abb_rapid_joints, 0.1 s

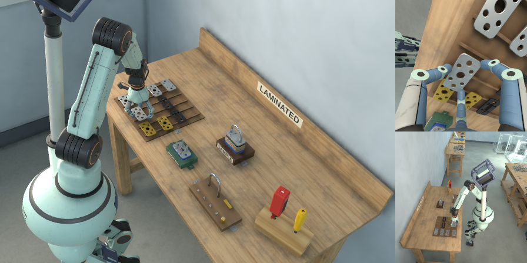R joints -52 27 117 -12 31 49, 246 350 36, 0 1 -100, 97 24 0, 68, tips 0 -28 147, 41 25 147, -42 25 147. Torso joints 268. Base. Camera -16 -995 1317, 26 65 -71, 94 -33 5
MoveAbsJ [-52.4,27.0,116.7,-12.3,31.5,48.9], vmax, fine, tool0;
g_MoveTo 67.5;
Set_thumb [0.0,-28.5,146.9];
Set_index [41.2,25.1,146.9];
Set_middle [-41.9,24.5,146.5];
Set_torso [267.7];
Set_base [0.0,0.0,0.0];

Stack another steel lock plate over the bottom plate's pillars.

MoveAbsJ [-47.5,23.0,119.7,-11.3,31.9,43.1], vmax, fine, tool0;
g_MoveTo 52.5;
Set_thumb [0.0,-20.3,144.2];
Set_index [36.1,19.4,146.4];
Set_middle [-36.5,18.5,145.6];
Set_base [-0.2,-0.2,0.0];
